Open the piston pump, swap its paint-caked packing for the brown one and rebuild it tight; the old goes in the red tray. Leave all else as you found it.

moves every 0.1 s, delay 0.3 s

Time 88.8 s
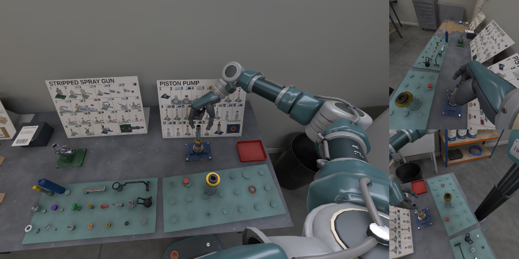C554 R506632354495586450400500510028t515517624i515575625m506543574r490541566l479539559e583581314 E485555

R500534497
R499524498
R499517498
R500510498
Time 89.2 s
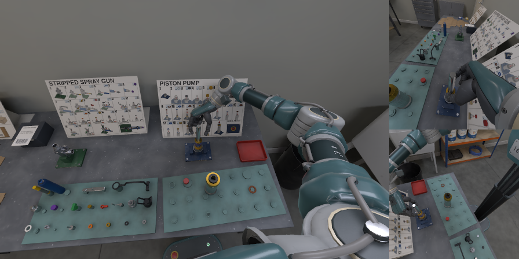C554 R505650355494586450401500510027t515518624i515575626m506544575r490541566l479539560e576587314 E485555

R500505499
R499502499
hold
hold
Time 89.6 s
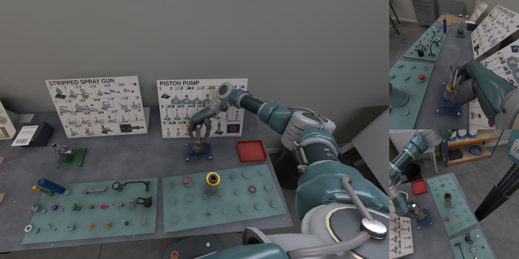C554 R505655355495587450401500510027t515518624i515575626m506544575r490541566l479539560e574589314 E485555

hold
R499504498
R498508497
R498509497
R499507498
